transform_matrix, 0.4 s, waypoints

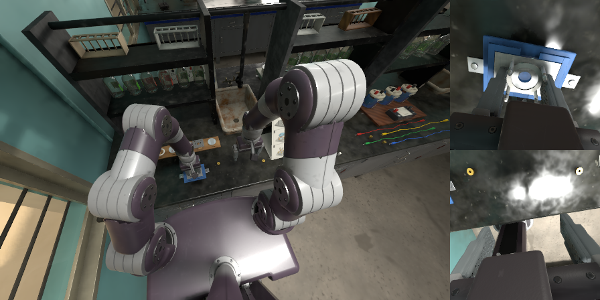R 323 -195 189, 1 0 -100, 0 -100 0, 94. L 378 65 26, -1 0 -100, 0 -100 0, 49. Base. Camera 10 -18 775, 52 -13 -84, -24 -97 0
right matrix: 1.000 0.000 0.006 0.323 0.000 -1.000 0.000 -0.195 0.006 0.000 -1.000 0.189; gripper: 0.094
left matrix: 1.000 -0.005 -0.011 0.378 -0.005 -1.000 0.004 0.065 -0.012 -0.003 -1.000 0.026; gripper: 0.049
base: 0.000 0.000 0.000

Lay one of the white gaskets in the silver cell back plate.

right matrix: 1.000 0.000 0.006 0.334 0.000 -1.000 -0.001 -0.189 0.006 0.001 -1.000 0.184; gripper: 0.066
left matrix: 1.000 -0.005 -0.011 0.378 -0.005 -1.000 0.003 0.065 -0.011 -0.003 -1.000 0.026; gripper: 0.064
